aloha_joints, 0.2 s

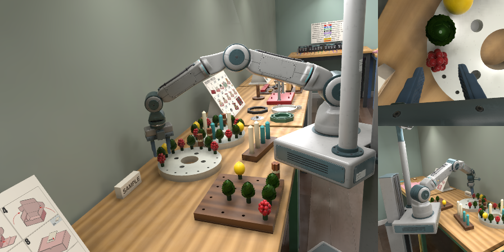R joints -48 62 13 56 -19 62 77, 482 543 100, 9 -3 -100, -24 -97 1, 49. Torso joints 613. Base. Camera -549 968 559, 83 -46 -31, -52 -85 -12
[-0.838, 1.083, 0.224, 0.978, -0.325, 1.083, 1.338, 0.45, 0.613, 0.000, 0.000, 0.000]

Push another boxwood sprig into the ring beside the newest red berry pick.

[-0.851, 0.965, 0.262, 1.180, -0.360, 1.015, 1.401, 0.50, 0.611, 0.000, 0.000, 0.000]
